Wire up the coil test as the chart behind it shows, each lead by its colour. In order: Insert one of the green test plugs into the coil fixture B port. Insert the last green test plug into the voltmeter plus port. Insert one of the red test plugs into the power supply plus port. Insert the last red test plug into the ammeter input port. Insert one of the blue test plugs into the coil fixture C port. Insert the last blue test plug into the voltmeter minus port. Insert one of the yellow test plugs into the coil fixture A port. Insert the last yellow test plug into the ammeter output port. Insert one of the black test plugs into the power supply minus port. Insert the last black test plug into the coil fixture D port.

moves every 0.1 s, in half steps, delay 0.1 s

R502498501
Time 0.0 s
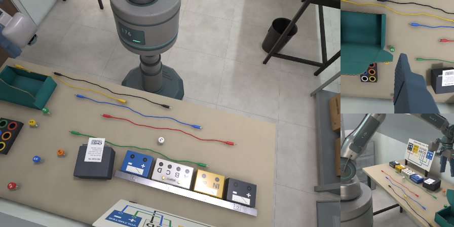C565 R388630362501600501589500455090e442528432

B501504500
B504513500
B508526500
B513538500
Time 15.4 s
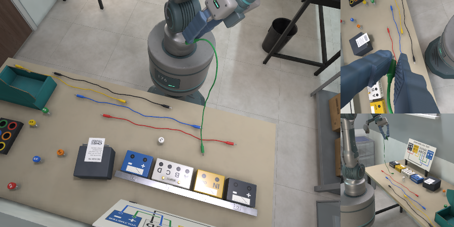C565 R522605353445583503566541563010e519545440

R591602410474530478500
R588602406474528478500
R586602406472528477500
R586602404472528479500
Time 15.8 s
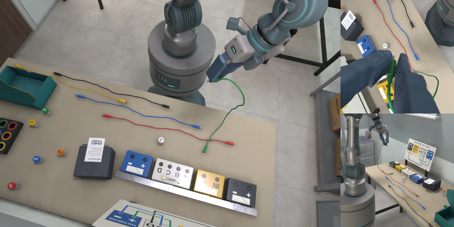C565 R540625335457590499582539541010e527546422

R586602406472528479500
R584604403472528479500
R576606402472528477500
R560606401472528477500
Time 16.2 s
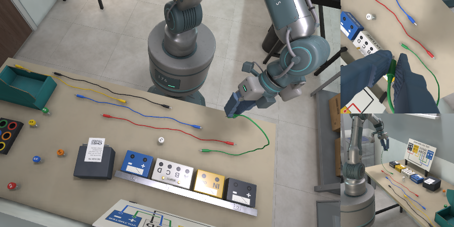C565 R557646316468594490593533516010e536550405

R507600405472528479500
R446590414472528479500
R391572432472528479500
R364556448472528479500
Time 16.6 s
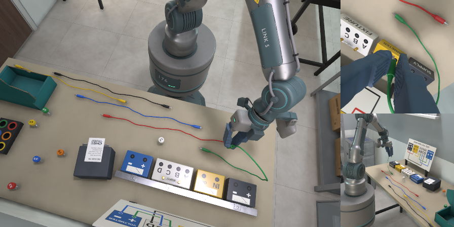C565 R556666298479595478598520493010e540556390

R353546459473528481500
R356546464475528482500
R383554470478524485500
R418560480481520489500
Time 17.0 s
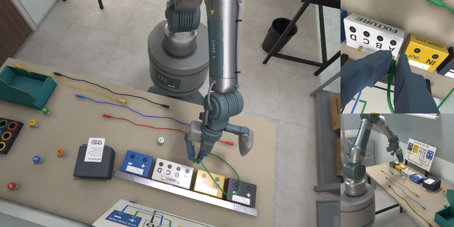C565 R528676289487593465596503472010e528557387

R458556491489512494500
R483544500494506498500
R495526502
hold
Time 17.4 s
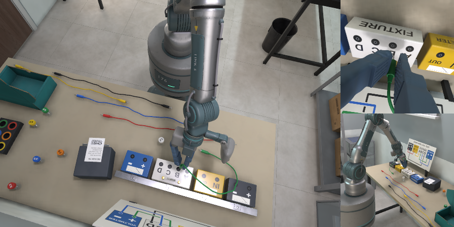C565 R520686287488591460594497465010e524560381

hold
hold
hold
hold
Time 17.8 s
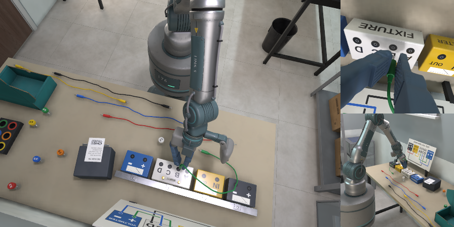C565 R520687287488591460594497465010e524560380

hold
R499498504
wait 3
R497500503
R497502503
R497506503
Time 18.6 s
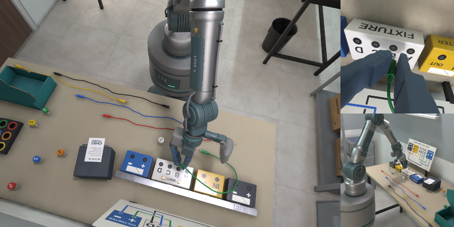C565 R520687287488591460594497465010e524560380

R499506504502500501500
R498506506
R498506506
R498506506
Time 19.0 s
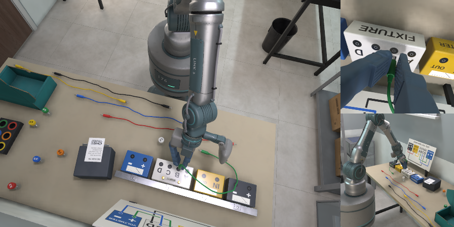C565 R520689287488591461594498465010e524561379

R497506503
R497506501
R498508499
R498508499
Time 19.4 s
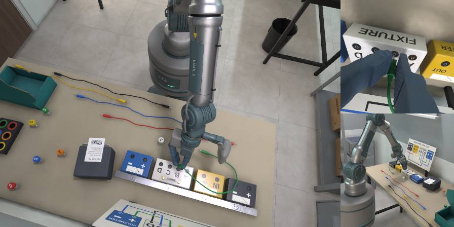C565 R519691287488591461594498465010e524562378

R498508499
R499508502
R499510504
R499508504
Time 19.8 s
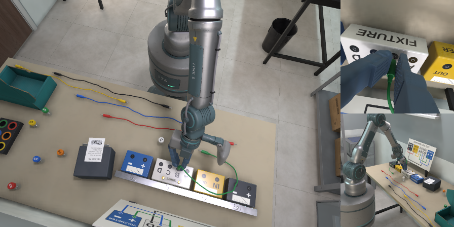C565 R519693287488591460594498465010e524563376

R499498502
hold
hold
hold
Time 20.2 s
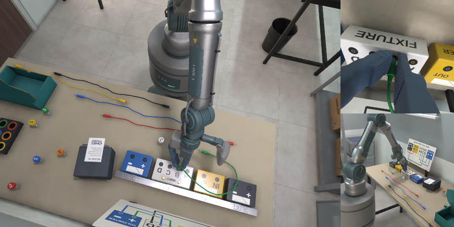C565 R519694287488591461594498465010e524563376

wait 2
R499494504500500500500
hold
R499494504500500500510
R499494504500500500507
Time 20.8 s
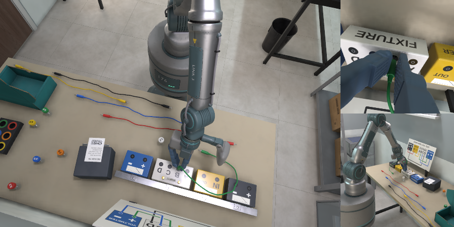C565 R519694287488591461594498465010e524563376

hold
hold
R499496502500502500500
R498492495506506496500
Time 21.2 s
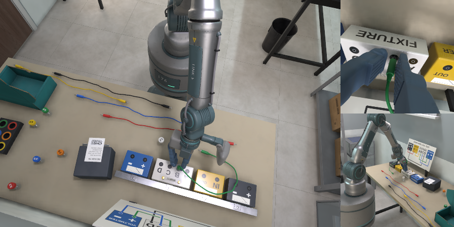C565 R519693287488591461594498465017e524563376

R497486490512512491500
R495484490515516488500
R494484493512516490483
R494490498509510493500
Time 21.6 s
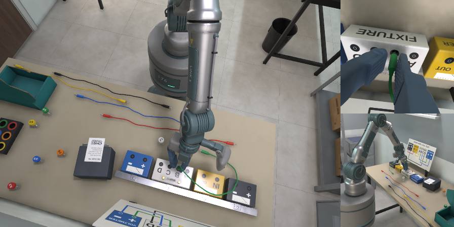C565 R518691285490595469590495457017e523564374

R496494501
R497502503
R496506505
R496510505
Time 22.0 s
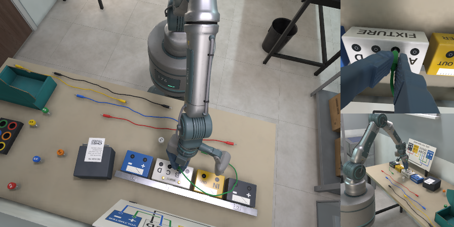C565 R518690284492596472589494454007e522564374

R495512507
R495514507
R495518507
R495520507
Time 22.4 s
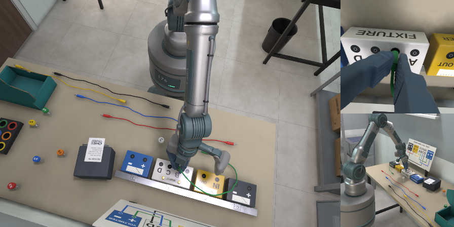C565 R518691284492595471589494454007e522565373

R495522507
R495522507
R495526509
hold
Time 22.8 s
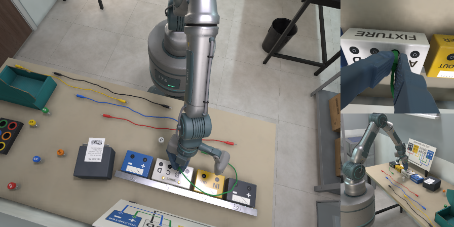C565 R518692285492595471589494454007e522565373

hold
R495510509
R495496509504500501511
R493492508
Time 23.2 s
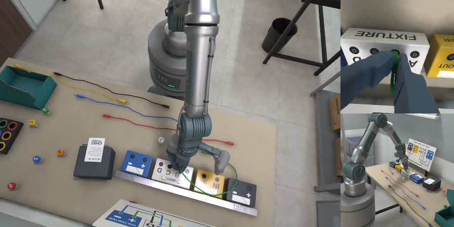C565 R518692285492595471589494454007e522565373

hold
R495494507
R495492507
R496486505
